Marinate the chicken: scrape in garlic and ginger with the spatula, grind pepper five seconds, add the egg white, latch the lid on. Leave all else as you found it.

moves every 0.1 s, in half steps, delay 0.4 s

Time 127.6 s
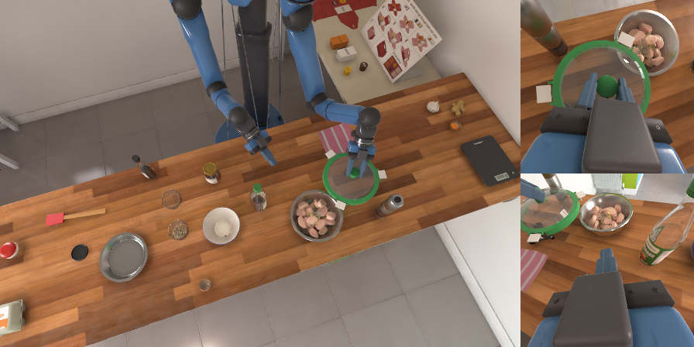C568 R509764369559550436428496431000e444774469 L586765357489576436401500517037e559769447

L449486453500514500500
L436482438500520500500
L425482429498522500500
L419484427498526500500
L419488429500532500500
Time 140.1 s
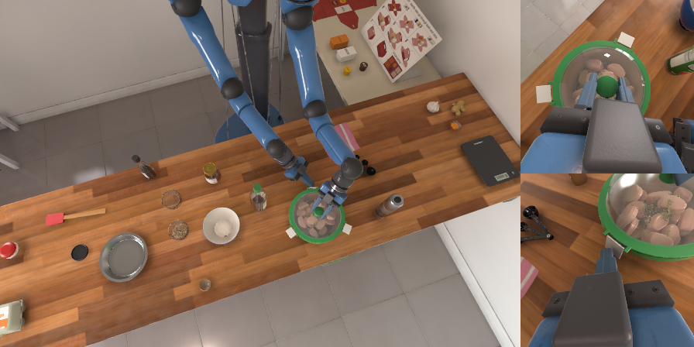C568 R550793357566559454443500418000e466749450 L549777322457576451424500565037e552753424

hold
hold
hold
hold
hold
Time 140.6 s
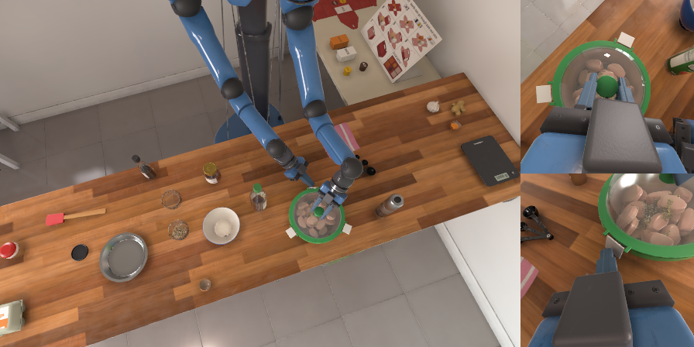C568 R550793357566559454443500418000e466749450 L549777322457576451424500565037e552753424

hold
hold
hold
hold
hold
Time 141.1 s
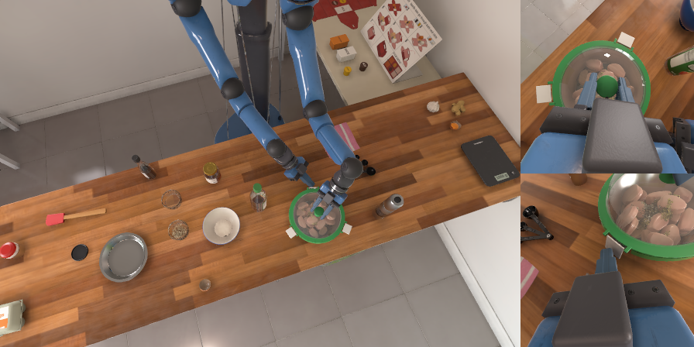C568 R550793357566559454443500418000e466749450 L549777322457576451424500565037e552753424

hold
hold
hold
hold
hold
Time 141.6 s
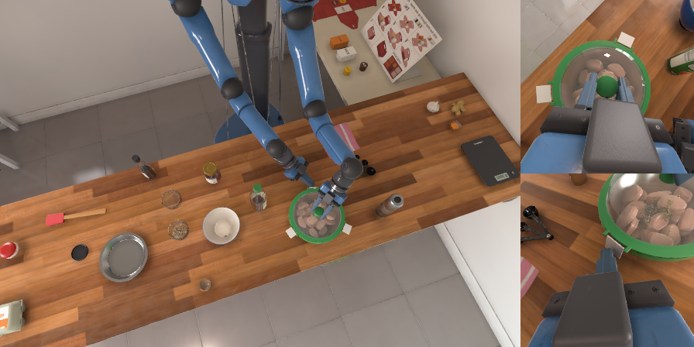C568 R550793357566559454443500418000e466749450 L549777322458576451424500565037e552753424

hold
hold
hold
hold
hold
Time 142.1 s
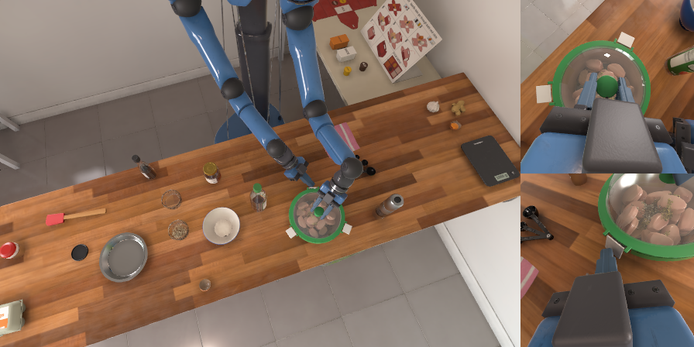C568 R550793357566559454443500418000e466749450 L549777322458576451424500565037e552753424

hold
hold
hold
hold
hold
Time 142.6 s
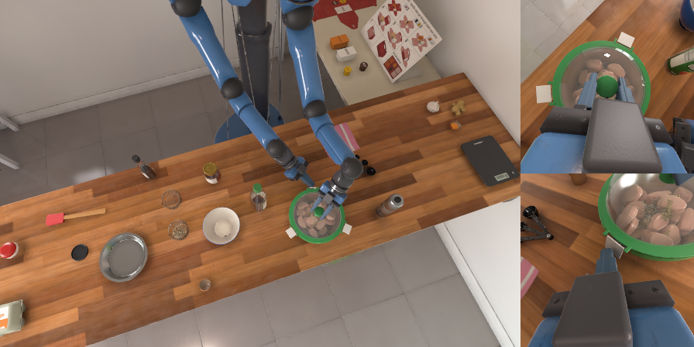C568 R550793357566559454443500418000e466749450 L549777322458576451424500565037e552753424

hold
hold
hold
hold
hold
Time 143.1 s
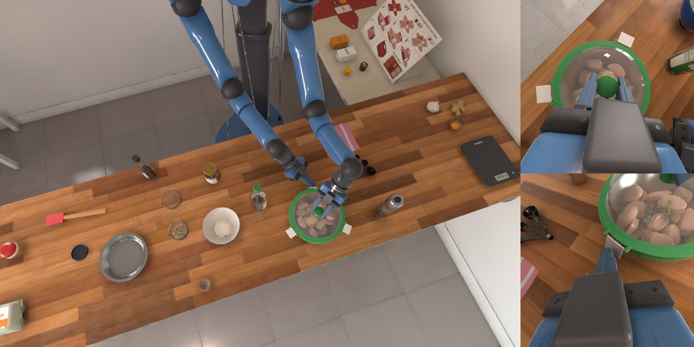C568 R550793357566559454443500418000e466749450 L549777322458576451424500565037e552753424

R500500498
R499502494
R501502492
R501500494
hold
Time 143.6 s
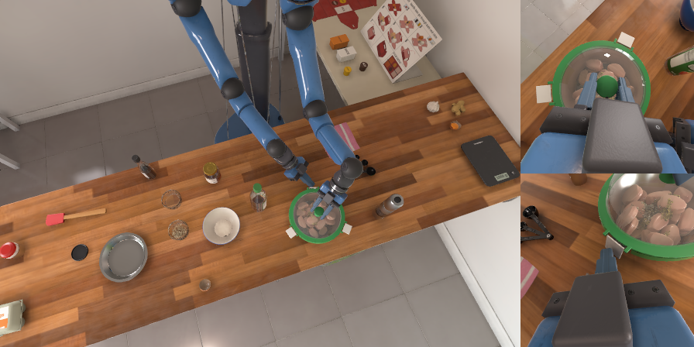C568 R550793357566559454443500418000e466749450 L549777322458576451424500565037e552753424

R500500498
hold
R500500498
hold
hold
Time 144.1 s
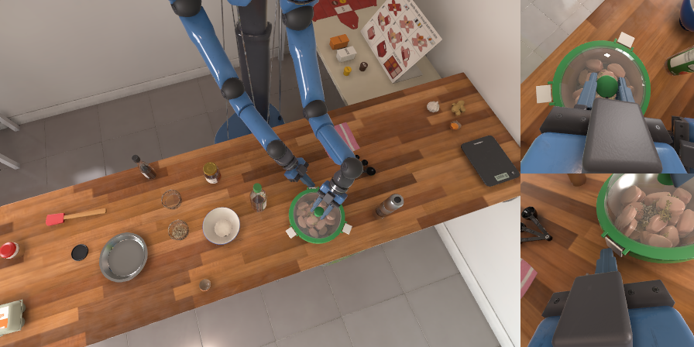C568 R550793356566559454443500418000e466748449 L549777322458576451424500565037e552753424

hold
hold
hold
hold
hold
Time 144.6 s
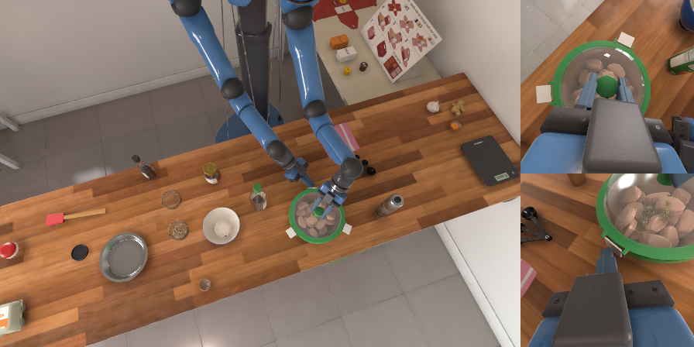C568 R550793356566559454443500418000e466748449 L549777322458576451424500565037e552753424

hold
hold
hold
hold
hold
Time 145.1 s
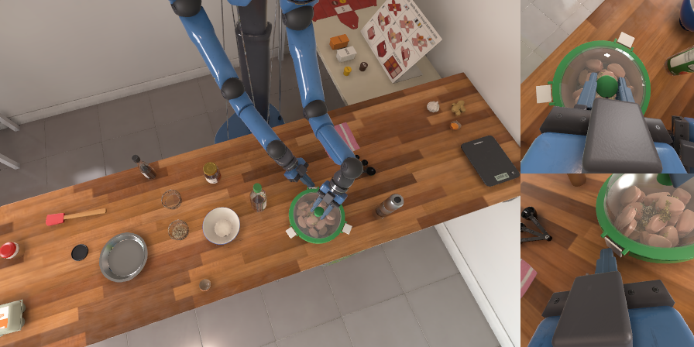C568 R550793356566559454443500418000e466748449 L549777322458576451424500565037e552753424

hold
hold
hold
hold
hold
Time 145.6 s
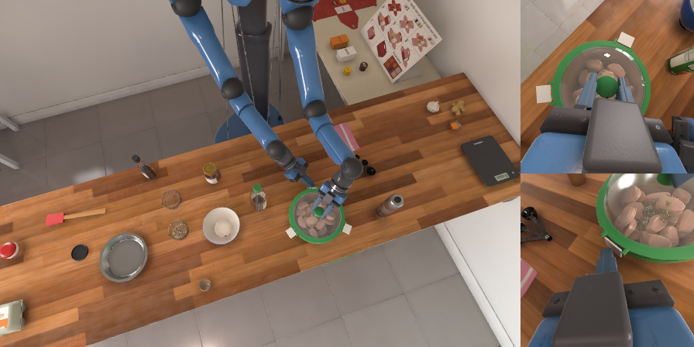C568 R550793356566559454443500418000e466748449 L549777322458576451424500565037e552753424

hold
hold
hold
hold
hold
